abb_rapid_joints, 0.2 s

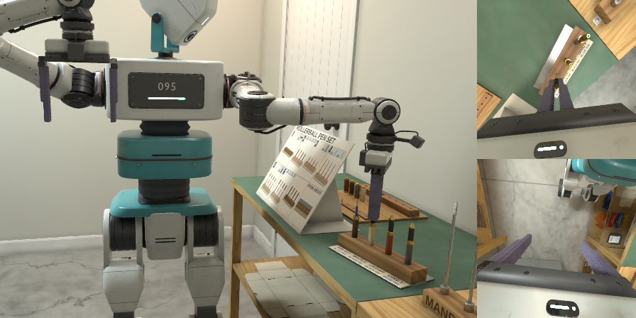R joints 126 49 -90 113 -57 105 -112, 349 -200 351, 0 0 -100, 0 100 0, 128. L joints 85 -11 87 93 -85 -92 152, 417 496 119, 0 0 -100, 81 -58 0, 11. Torso joints 389. Base. Camera 1437 -66 486, -96 20 -21, 20 98 3
T_ROB_R: MoveAbsJ [126.0,48.7,-90.2,112.6,-57.0,104.8,-111.7], vmax, fine, tool0;
T_ROB_R: g_MoveTo 128.0;
T_ROB_L: MoveAbsJ [85.3,-10.8,87.4,93.2,-85.4,-92.1,152.0], vmax, fine, tool0;
T_ROB_L: g_MoveTo 11.3;
Set_torso [388.9];
Set_base [0.0,0.0,0.0];

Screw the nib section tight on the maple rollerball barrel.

T_ROB_R: MoveAbsJ [126.0,48.6,-90.2,112.5,-57.0,104.8,-111.7], vmax, fine, tool0;
T_ROB_L: MoveAbsJ [84.1,-10.7,86.5,93.2,-84.4,-92.8,127.6], vmax, fine, tool0;
T_ROB_L: g_MoveTo 0.2;
Set_base [0.3,0.0,0.0];
